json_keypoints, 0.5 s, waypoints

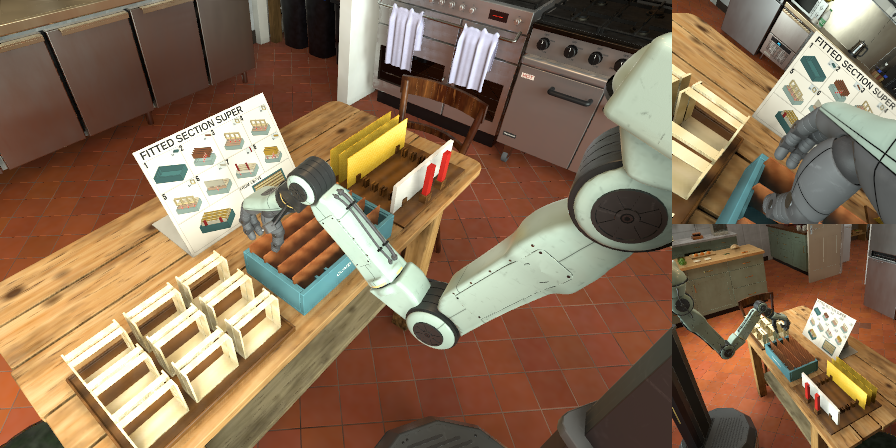R 531 360 161, 4 1 -100, 86 50 4, 44, tips 19 24 149, 31 88 150, 8 87 150, -13 49 80. Base. Camera -170 447 871, 68 -25 -69, -32 -95 2
{"arm": {"points": [526.6, 358.3, 280.9, 503.1, 343.4, 159.8, 558.7, 375.8, 162.1], "thumb": [18.9, 24.3, 148.8], "index": [30.9, 88.2, 150.4], "middle": [8.4, 87.4, 150.5], "ring": [-13.4, 48.5, 79.8]}, "base": [0.0, 0.0, 0.000]}

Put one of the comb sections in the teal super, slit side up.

{"arm": {"points": [523.3, 503.1, 273.4, 498.1, 487.9, 152.7, 553.7, 520.8, 154.2], "thumb": [19.1, 24.1, 148.8], "index": [30.9, 88.3, 150.4], "middle": [8.4, 87.5, 150.4], "ring": [-13.4, 48.5, 79.9]}}
